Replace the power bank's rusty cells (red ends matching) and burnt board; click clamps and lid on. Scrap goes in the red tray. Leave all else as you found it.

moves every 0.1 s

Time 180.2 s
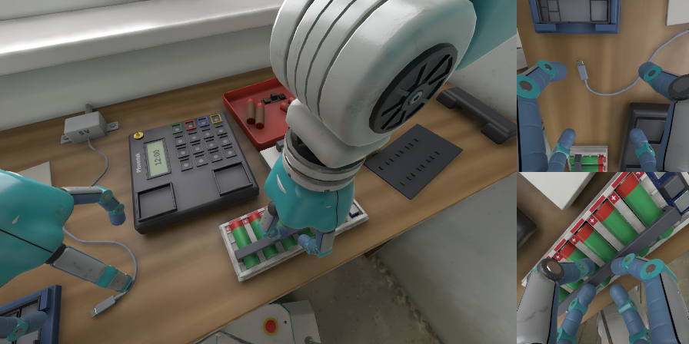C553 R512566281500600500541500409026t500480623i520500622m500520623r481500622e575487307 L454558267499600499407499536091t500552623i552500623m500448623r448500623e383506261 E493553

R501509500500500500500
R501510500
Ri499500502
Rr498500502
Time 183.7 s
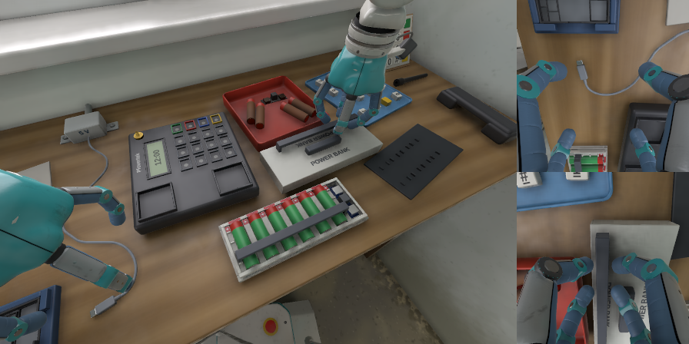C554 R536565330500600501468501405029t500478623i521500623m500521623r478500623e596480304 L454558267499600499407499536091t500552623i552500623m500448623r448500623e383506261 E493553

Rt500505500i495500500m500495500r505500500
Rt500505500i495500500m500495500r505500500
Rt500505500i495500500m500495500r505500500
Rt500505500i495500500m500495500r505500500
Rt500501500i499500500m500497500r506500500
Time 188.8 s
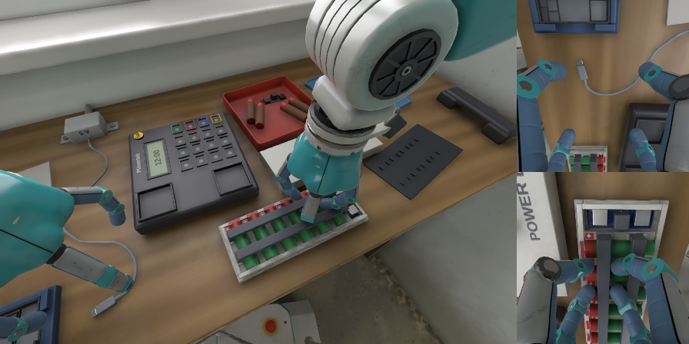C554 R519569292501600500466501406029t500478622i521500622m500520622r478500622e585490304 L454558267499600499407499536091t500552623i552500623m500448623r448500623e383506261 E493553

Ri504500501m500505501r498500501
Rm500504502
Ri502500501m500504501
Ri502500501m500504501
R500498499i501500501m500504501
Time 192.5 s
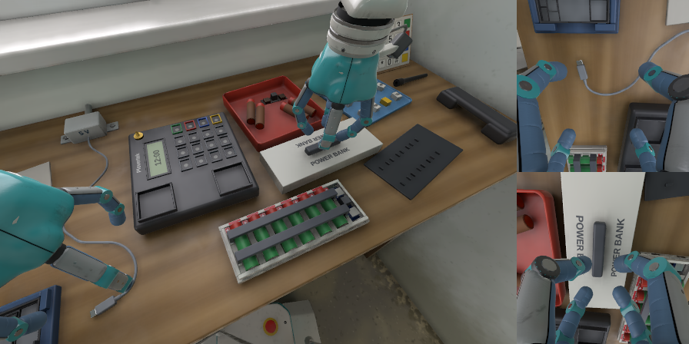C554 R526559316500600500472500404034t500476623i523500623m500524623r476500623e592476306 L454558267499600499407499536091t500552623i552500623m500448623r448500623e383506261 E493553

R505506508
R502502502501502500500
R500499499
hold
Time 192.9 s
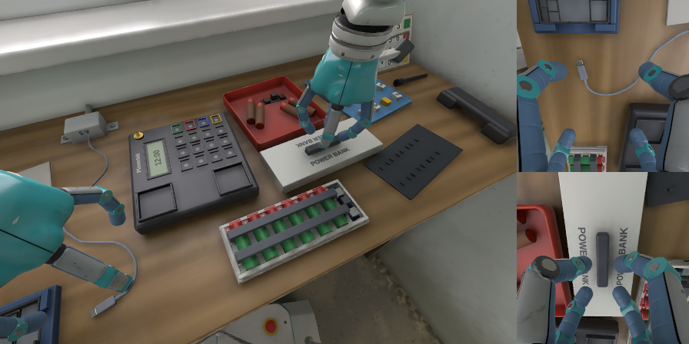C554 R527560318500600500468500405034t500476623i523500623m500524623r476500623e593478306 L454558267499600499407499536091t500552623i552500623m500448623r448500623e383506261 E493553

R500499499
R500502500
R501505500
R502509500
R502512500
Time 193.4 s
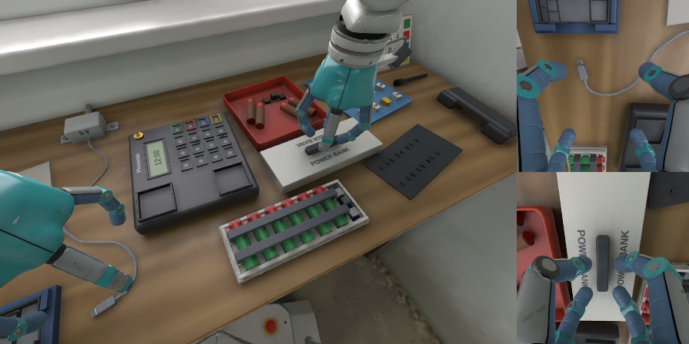C554 R527562318500600501468501405034t500476623i523500623m500524623r476500623e592479305 L454558267499600499407499536091t500552623i552500623m500448623r448500623e383506261 E493553

R501510499
R500506499
R500502499
hold
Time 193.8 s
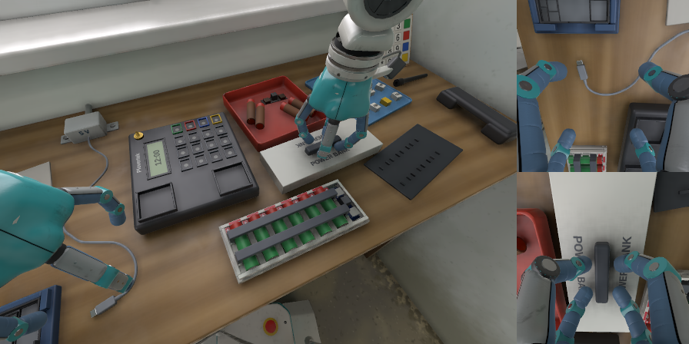C554 R527566318500600500468500405034t500476623i523500623m500524623r476500623e592481305 L454558267499600499407499536091t500552623i552500623m500448623r448500623e383506261 E493553

hold
R500499500t500504500i496500500m500495500r504500500
Rt500511500i488500500m500488500r512500500
Rt500510500i490500500m500490500r510500500
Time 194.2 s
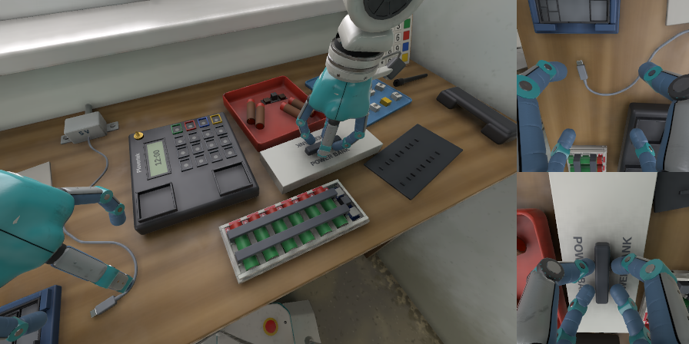C554 R527566318500600501468500405022t500482623i518500624m500518624r481500624e592481305 L454558267499600499407499536091t500552623i552500623m500448623r448500623e383506261 E493553

Rt500508497i487500495m500487494r513500495
Rt500517489i474500483m500473482r526500483
Rt500527479i463500467m500462466r537500467
Rt500528478i463500465m500462465r537500466
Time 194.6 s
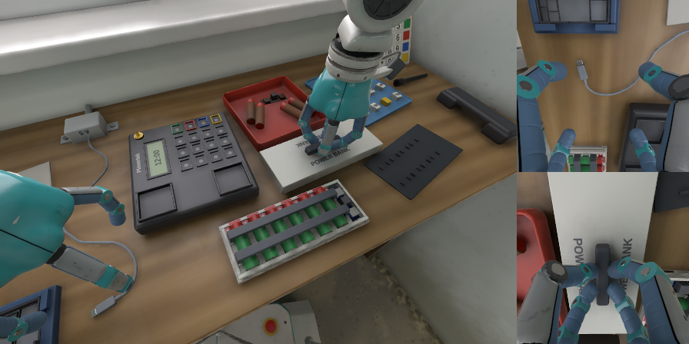C554 R527566318500600500468500405016t500485622i515500622m500515622r485500622e592481305 L454558267499600499407499536091t500552623i552500623m500448623r448500623e383506261 E493553

Rt500526480i463500467
hold
Rt500525481i463500466
hold
R500498499
R500493499
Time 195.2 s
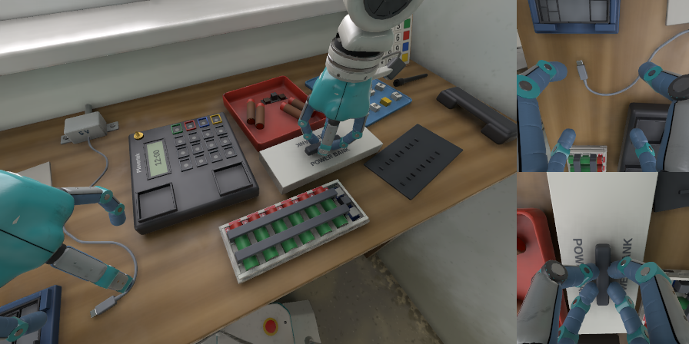C554 R527566318500600500468500405016t500486621i515500622m500515622r485500622e592481305 L454558267499600499407499536091t500552623i552500623m500448623r448500623e383506261 E493553

R500487499
R499478499
R497472495e500482504
R491474486499501499500
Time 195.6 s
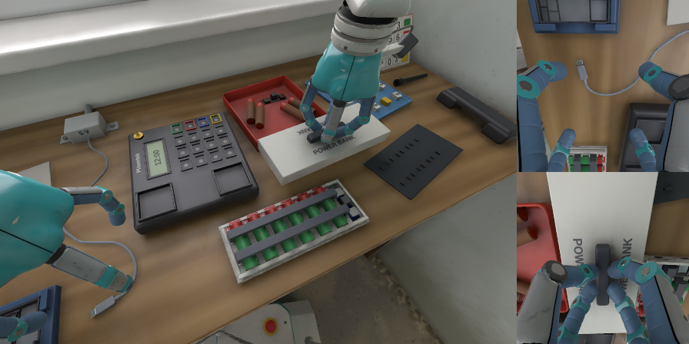C554 R527558317500600501468501405016t500486621i515500622m500515622r485500622e593476306 L454558267499600499407499536091t500552623i552500623m500448623r448500623e383506261 E493553

R484479476
R478488467499502500500
R476497464
R481502470
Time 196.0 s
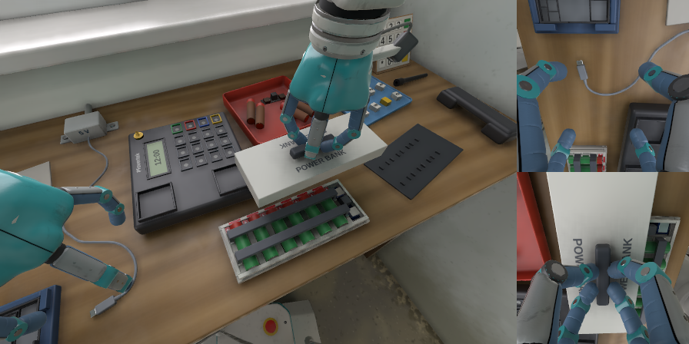C554 R518553303501600499466500406016t500486621i515500622m500515622r485500622e587475308 L454558267499600499407499536091t500552623i552500623m500448623r448500623e383506261 E493553

R487503479499501500500
R493501489
R498500496
hold
hold
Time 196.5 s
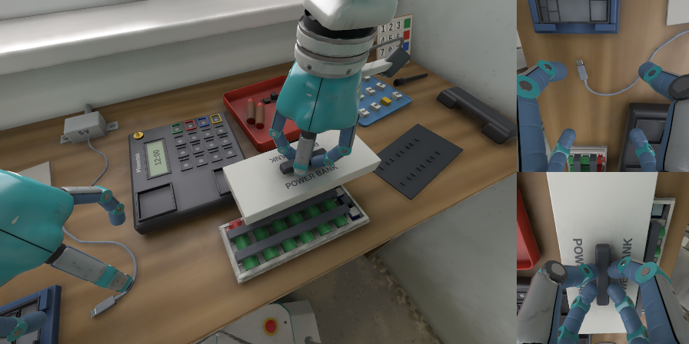C554 R515554299501600499465499406016t500486621i515500622m500515622r485500622e583478308 L454558267499600499407499536091t500552623i552500623m500448623r448500623e383506261 E493553

R499499493
R498499486
R497501477500501500500
R497503472499502500500
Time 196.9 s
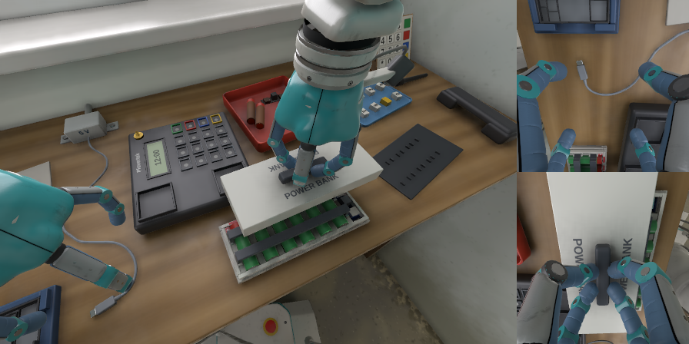C554 R515554296501600499465499406016t500486621i515500622m500515622r485500622e582479308 L454558267499600499407499536091t500552623i552500623m500448623r448500623e383506261 E493553

R497509475497501500500
R498513484496500500500
R499514492495500499500
R499511498495501499500
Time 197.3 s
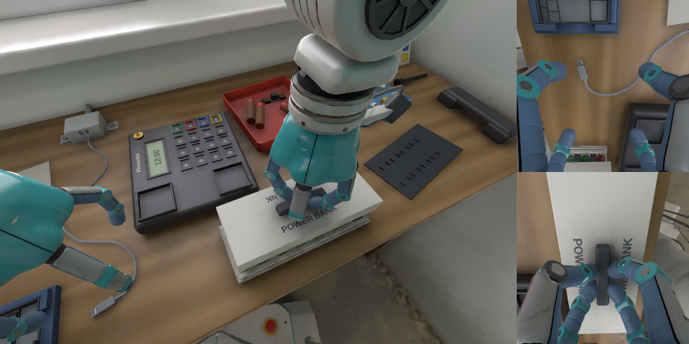C554 R513560287501600493464494407016t500486621i515500622m500515622r485500622e580484307 L454558267499600499407499536091t500552623i552500623m500448623r448500623e383506261 E493553

R499508499
R499504499499500500500t500524482
R499502498
R498500498
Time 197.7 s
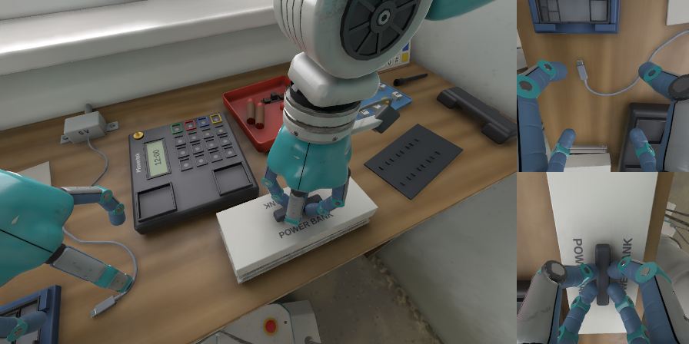C554 R513563286502599490463491407016t500486621i515500622m500515622r485500622e579486306 L454558267499600499407499536091t500552623i552500623m500448623r448500623e383506261 E493553

R497499498
R498499497501500499500
R499499496
R500499496501500499500
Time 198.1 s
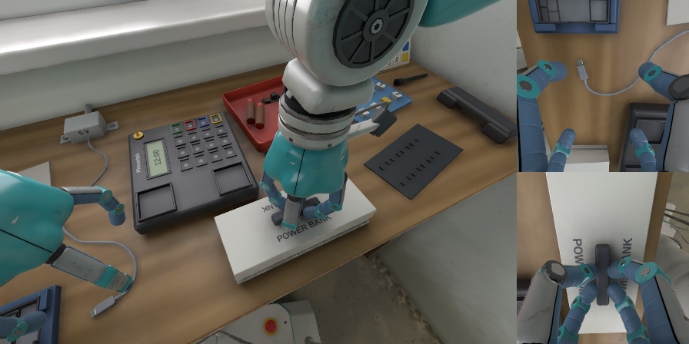C554 R512563285503600491463492407016t500486621i515500622m500515622r485500622e577487306 L454558267499600499407499536091t500552623i552500623m500448623r448500623e383506261 E493553

R500499496
R501500496501500500500
R502501495503500501500
R502501495504500502500
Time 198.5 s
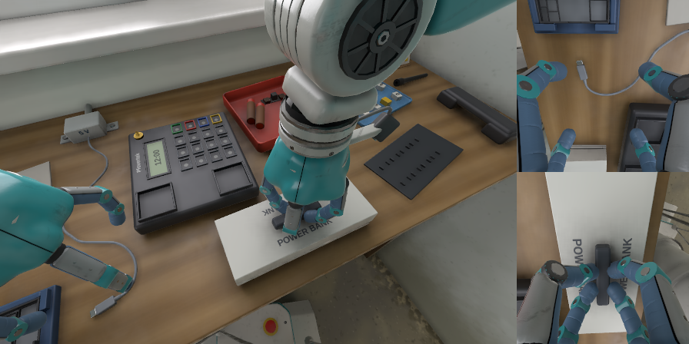C554 R512564284503600493463495407016t500486621i515500622m500515622r485500622e577487306 L454558267499600499407499536091t500552623i552500623m500448623r448500623e383506261 E493553

R501501496504500502500
R501500497503500501500
hold
hold
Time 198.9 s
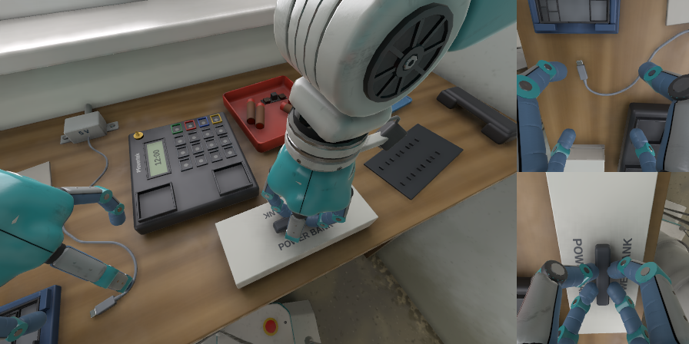C554 R513564283501600498463498407016t500486621i515500622m500515622r485500622e578488306 L454558267499600499407499536091t500552623i552500623m500448623r448500623e383506261 E493553

R500500499
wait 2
R500501499
R500503499t500524483i463501465r537501466
R500505499
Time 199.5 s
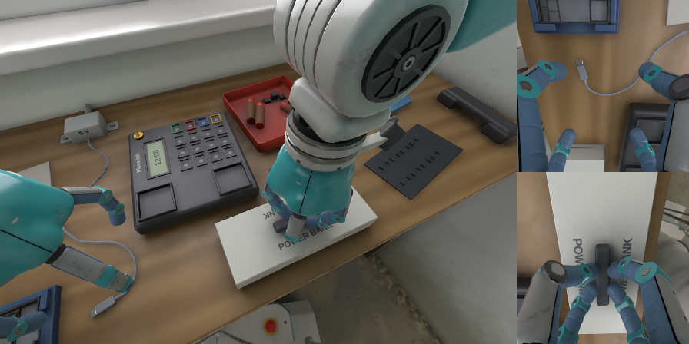C554 R513564283501600497463498407016t500486621i515500622m500515622r485500622e578488306 L454558267499600499407499536091t500552623i552500623m500448623r448500623e383506261 E493553

R501508499
R501510499
R501510499t500526481i463500467r537500467
hold
R500510499
hold
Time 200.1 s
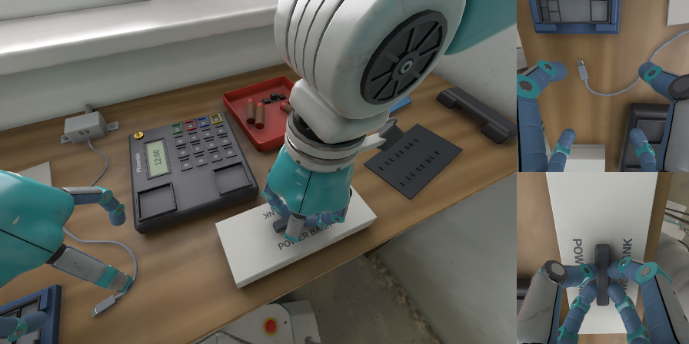C553 R513566281500600498464498407016t500486621i515500622m500515622r485500622e578489304 L455559264499600499406499535091t500552623i552500623m500448623r448500623e383507257 E493553

R501510499501500500500
hold
hold
R500509499t500520486i470500477m500469476r531500477
Rt500507496i488500494m500488494r512500494
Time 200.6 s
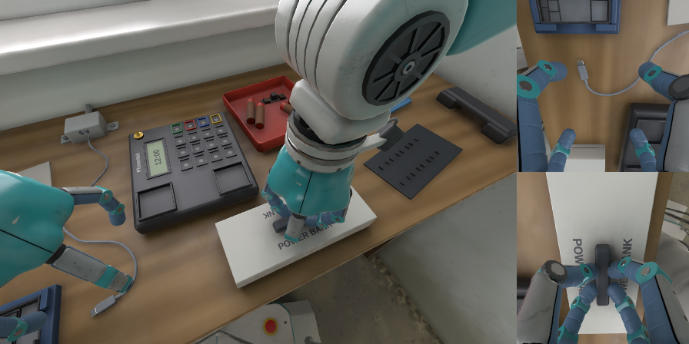C553 R513566281500600498464498407016t500486621i515500622m500515622r485500622e578489304 L455559264499600499406499535091t500552623i552500623m500448623r448500623e383507257 E493553

R501507499t500499500i501500500m500501500r499500500
R501505499t500498500i502500500m500502500r498500500
R501502499t500497500i503500500m500503500r496500500
R501498499t500496500i504500500m500504500r496500500
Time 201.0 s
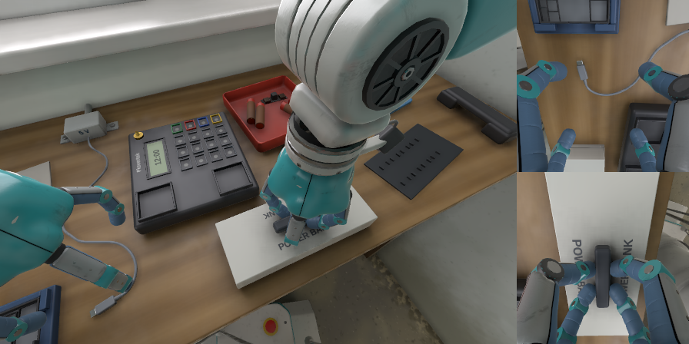C554 R513565283500600498464498407022t500482621i518500622m500518622r482500622e578489306 L454558267499600499407499536091t500552623i552500623m500448623r448500623e383506261 E493553

R500491499t500491501i509500501m500510501r491500501
R501485500t500489502i509500501m500510501r490500501
R507482503t500493502m500507501r494500501
R516483507t500498501i503500501
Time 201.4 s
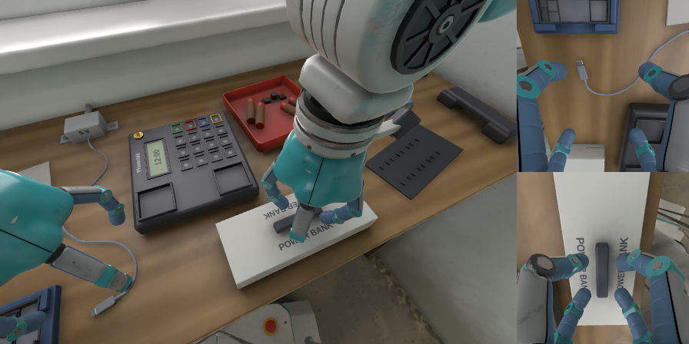C554 R515559284501600498463499407041t500472623i526500623m500527623r473500623e579485307 L454558267499600499407499536091t500552623i552500623m500448623r448500623e383506261 E493553

R529489513i501500500
R540495518501500500500
R546498521
R548499522501500500500
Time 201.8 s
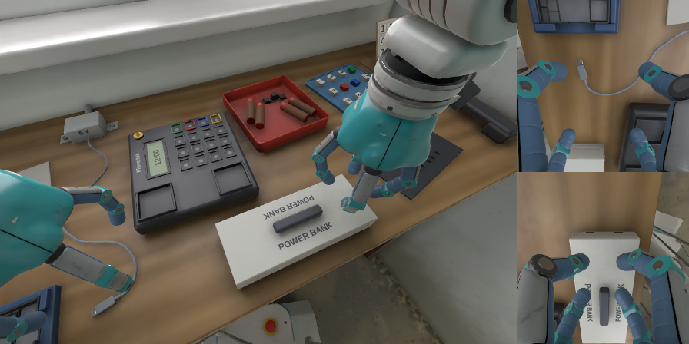C554 R532558292500600499463499407040t500473623i527500623m500527623r473500623e596478304 L454558267499600499407499536091t500552623i552500623m500448623r448500623e383506261 E493553

R548500522
R545500520501500500500
R535500516
R523499510
